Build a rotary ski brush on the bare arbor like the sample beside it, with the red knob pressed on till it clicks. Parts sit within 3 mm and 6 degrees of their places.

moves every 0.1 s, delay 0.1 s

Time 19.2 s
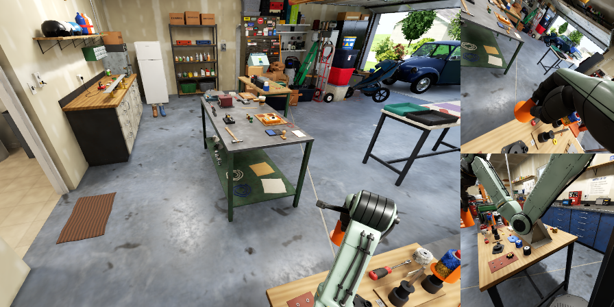C532 R596635362507599511555487582001t520545648i530567650m507564649r487552567e550652288 E534532

E395524
E370529
E355533
E348534
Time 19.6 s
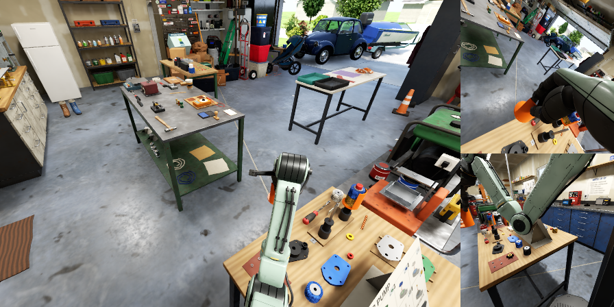C537 R535633387502599513518487598001t520545648i530567650m507564649r487552567e522650301 E511537

E352533
E366530
E390525
Rt500511497i500495498m500494497 E421518
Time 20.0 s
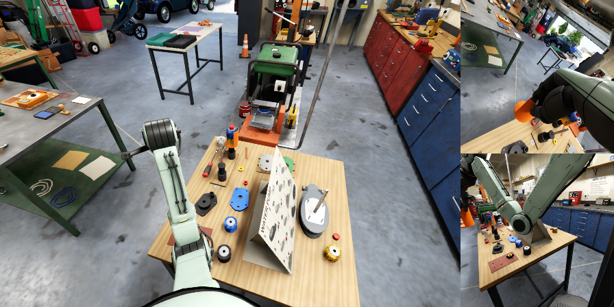C546 R432629374494599511455487588001t520545648i530567650m507564649r487552567e474646297 E474545

E455510
hold
hold
hold
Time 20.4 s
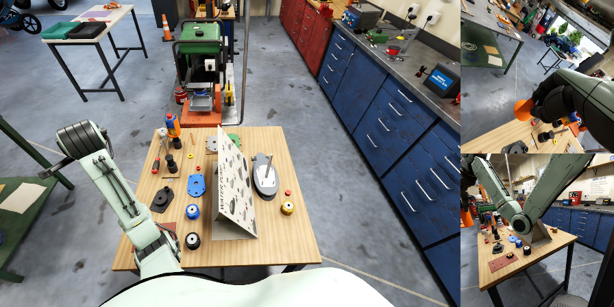C549 R396628349491599509433487573001t519545649i531566650m508564650r487552567e456645287 E458549

hold
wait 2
R504499505500498500500
R508499511500496500500
R515498521500493500500
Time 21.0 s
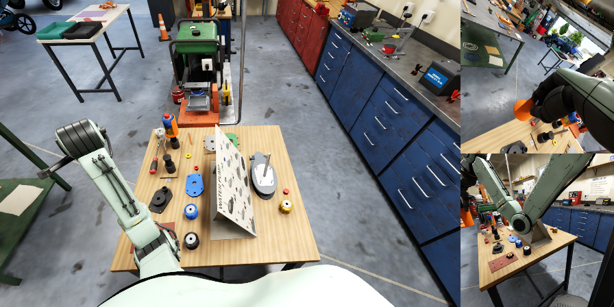C549 R396628351491599509430487571001t519545649i531566650m508564650r487552567e457645289 E458549

R521497530500489500500
R527496537500486500500
R530496540500485500500
R531496541500485501500
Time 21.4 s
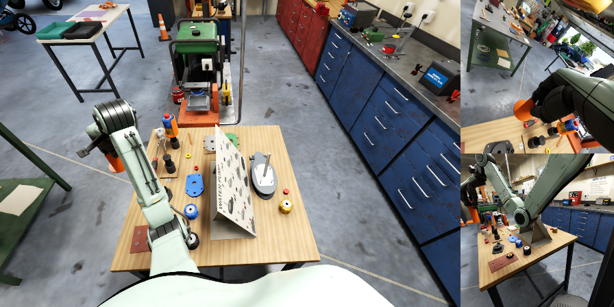C549 R405627364490599507419488558001t519545649i531566649m508564650r487552567e463641297 E458549

R530496541500485501500
R530496541500484500500
R529495541500485500500
R528496539500486500500
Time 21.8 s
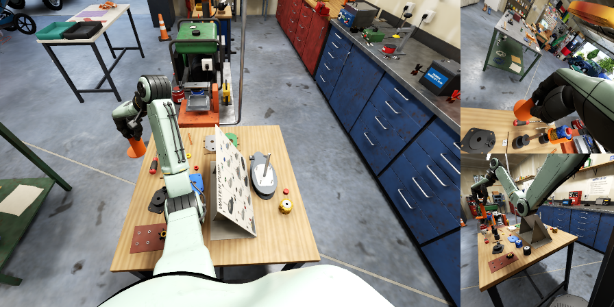C549 R418625383489599504408488536001t519545649i531566649m508564650r487552567e473632312 E458549

R528496537501486500500
R526496534501487500500
R523497531500489500500
R517498525500491500500
